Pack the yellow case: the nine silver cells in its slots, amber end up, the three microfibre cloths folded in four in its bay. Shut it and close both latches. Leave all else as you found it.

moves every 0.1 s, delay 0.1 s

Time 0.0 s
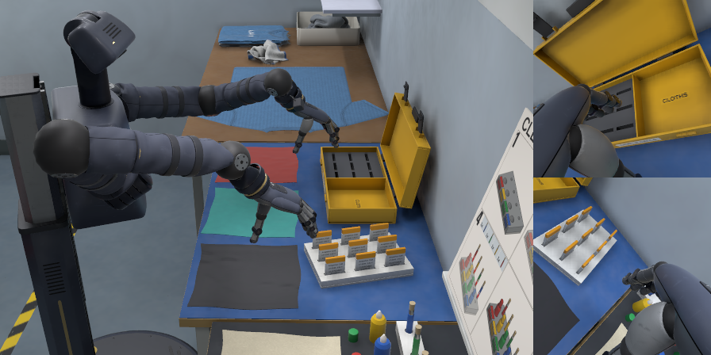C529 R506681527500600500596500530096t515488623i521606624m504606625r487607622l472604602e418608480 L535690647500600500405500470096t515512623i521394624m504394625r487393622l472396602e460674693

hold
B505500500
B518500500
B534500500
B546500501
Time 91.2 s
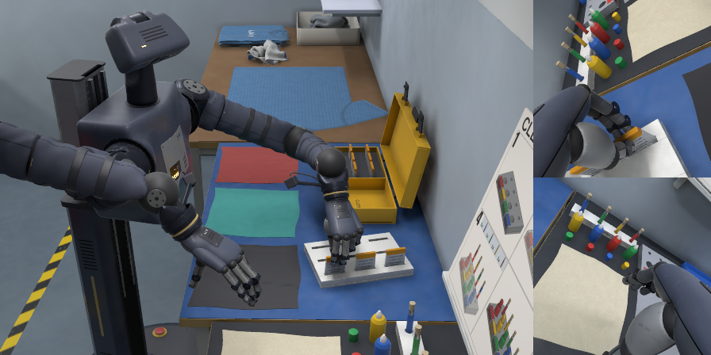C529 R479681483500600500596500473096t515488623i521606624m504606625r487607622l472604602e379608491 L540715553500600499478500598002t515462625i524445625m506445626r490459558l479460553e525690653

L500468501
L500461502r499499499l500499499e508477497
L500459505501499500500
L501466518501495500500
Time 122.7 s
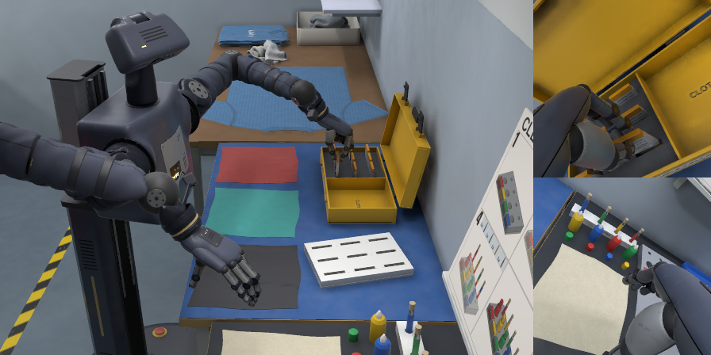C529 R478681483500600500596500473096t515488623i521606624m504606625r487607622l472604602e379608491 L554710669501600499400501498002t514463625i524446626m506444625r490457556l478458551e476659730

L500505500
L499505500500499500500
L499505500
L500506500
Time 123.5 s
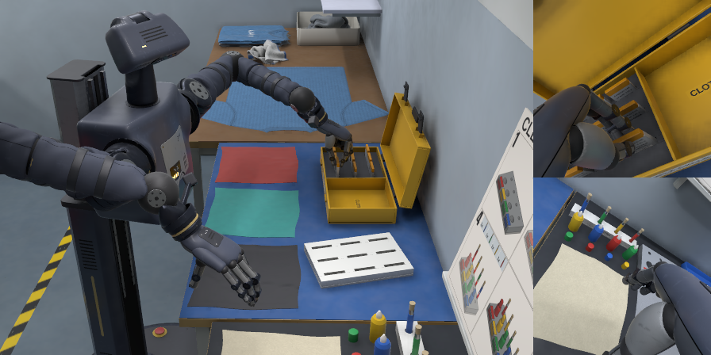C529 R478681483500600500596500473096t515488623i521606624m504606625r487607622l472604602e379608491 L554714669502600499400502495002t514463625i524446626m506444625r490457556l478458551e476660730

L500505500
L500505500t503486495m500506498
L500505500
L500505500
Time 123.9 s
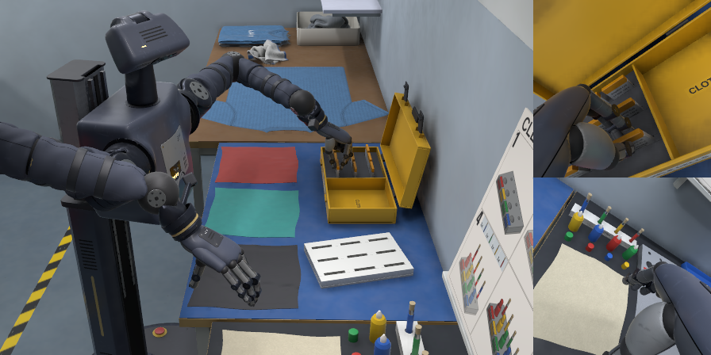C529 R478681483500600500596500473096t515488623i521606624m504606625r487607622l472604602e379608491 L554717669502600499400502495002t514463625i524446626m506444626r490457556l478458551e476660730

L500505500
L500503500
hold
hold
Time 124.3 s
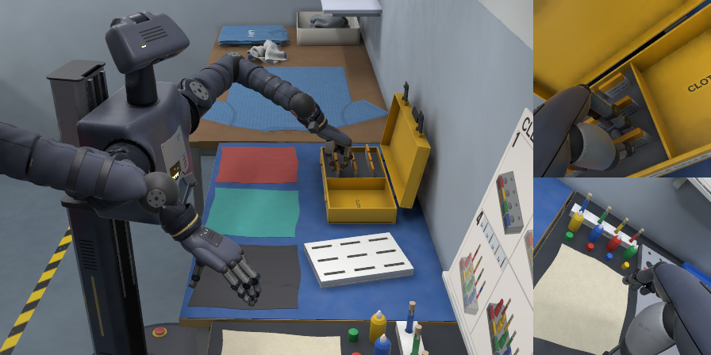C529 R478681483500600500596500473096t515488623i521606624m504606625r487607622l472604602e379608491 L554718669502600499400502495002t515463625i524446626m506445626r490457556l478458551e477660730

L500502500t501493498i499504499m500503499
Lt500500501i500501500m500501500
Lt500502500i500498500m500498500
Lt500502500i500497500m500497500
Lt500503499i500496500m500495500
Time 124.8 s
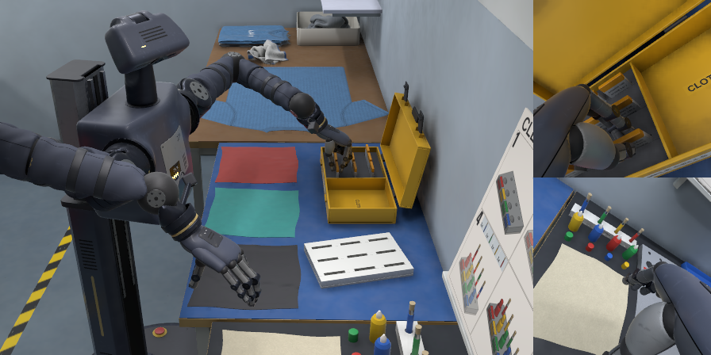C529 R478681483500600500596500473096t515488623i521606624m504606625r487607622l472604602e379608491 L554719669502600499400502495006t514465625i524445626m506443626r490457556l478458551e477661730

Lt500507499i500490500m500492500r500501502l500501501
Lt501510500i500486500m500490500r500500504l501502505
Lt501508500i500490499r500501504l500501504
Lt501504500r500502506l501502504
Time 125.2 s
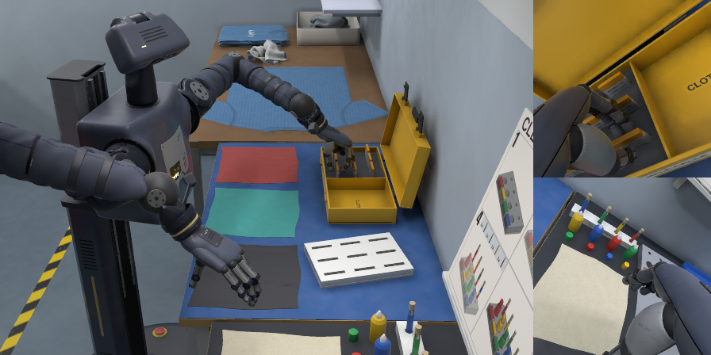C529 R478681483500600500596500473096t515488623i521606624m504606625r487607622l472604602e379608491 L554719669502600499400502495024t515473625i524434626m506434626r490458559l478460553e477661730

Lr500502505l500501504
Lr500501504l501501504
hold
Lr500500502
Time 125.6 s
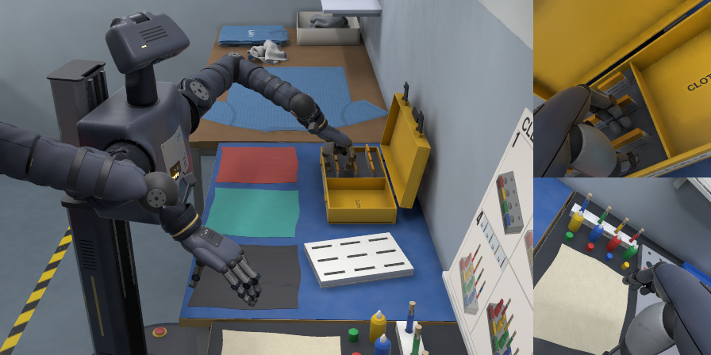C529 R478681483500600500596500473096t515488623i521606624m504606625r487607622l472604602e379608491 L554719669502600499400502495028t515475625i524431625m506432626r490460565l479461558e477661730

Ll500500501
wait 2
R500498500 L500498500
R500494500e500493500 L500493500e500493500
R500487500e501486500 L500487500e500486500
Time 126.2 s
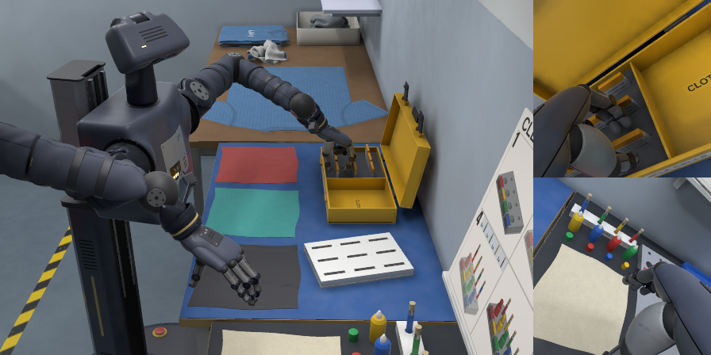C529 R479680483500600500596500473096t515488623i521606624m504606625r487607622l472604602e379608491 L554717668502600499400502495028t515475625i524431625m506432626r490460566l479461559e477660730

R500481500e500481500 L500481500e500481500
R500477500e498481500 L499477500e500479500
R500475500e498481500 L499475500e500479500
R499477500e499481500 L500477500e500480500
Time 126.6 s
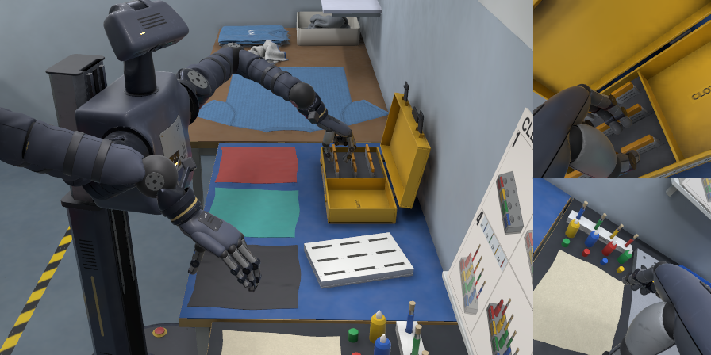C529 R479669483500600500596500473096t515488623i521606624m504606625r487607622l472604602e378599491 L554706668502600499400502495028t515475625i524431625m506432626r490460566l479461559e476651730

R499480500e500480500 L500480500e500480500
R500480500e500479500 L500480500e500479500
R500480500e501479500 L500479500e500479500
R500479500e500479500 L500479500e500479500
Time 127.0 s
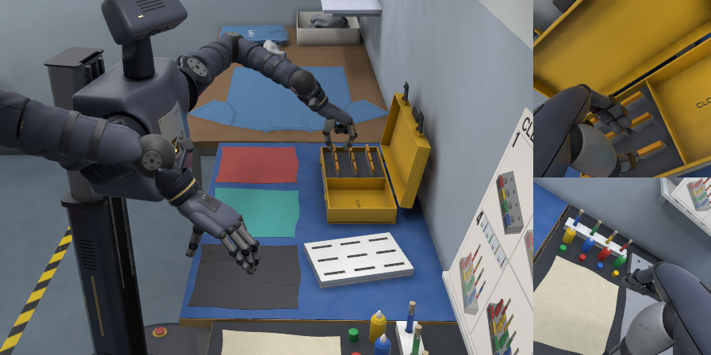C529 R478662483500600500596500473096t515488623i521606624m504606625r487607622l472604602e378591491 L554699668502600499400502495028t515475625i524431625m506432626r490460566l479461559e476642730

R500480500e500479500 L500480500e500479500
R500480500e500479500 L500480500e500480500
R500480500e500480500 L500480500e500480500
R500480500e500480500 L499481500e500480500
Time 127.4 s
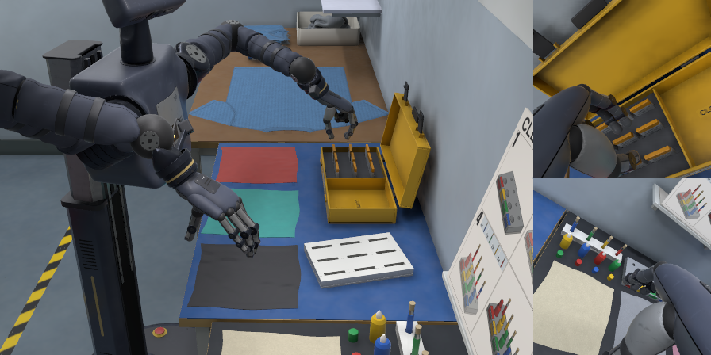C529 R478653483500600500596500473096t515488623i521606624m504606625r487607622l472604602e378582491 L554690669502600499400502495028t515475625i524431625m506432626r490460566l479461559e476633730

R500481500e500480500 L500480500e500480500
R500481500e500480500 L500481500e500480500
R500484500e501480499 L500484500e501481500
R500490500e502482499 L500490500e501485500
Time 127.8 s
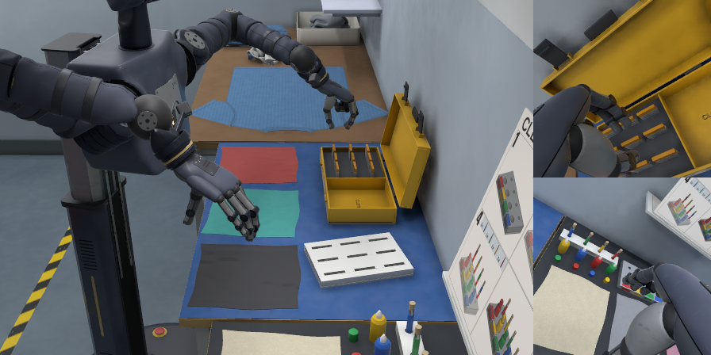C529 R479644483500600500596500473096t515488623i521606624m504606625r487607622l472604602e378573491 L554681669502600499400502495028t515475625i524431625m506432626r490460566l479461559e477625730

L500497500
hold
hold
hold
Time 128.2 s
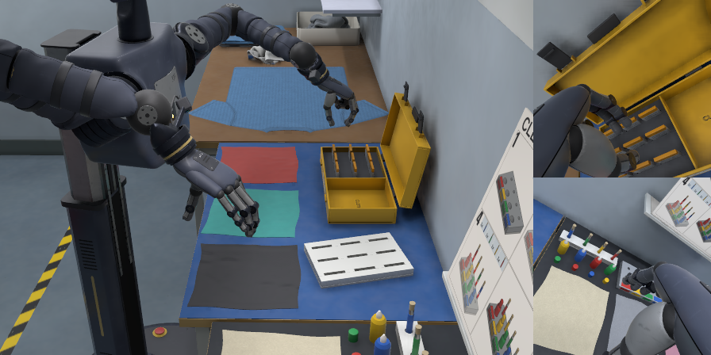C529 R479644483500600500596500473096t515488623i521606624m504606625r487607622l472604602e379571491 L554681668502600499400502495028t515475625i524431625m506432626r490460566l479461559e477623730

hold
B500500499
B500500491
B500500479
R499500499 L500499499 B500500465
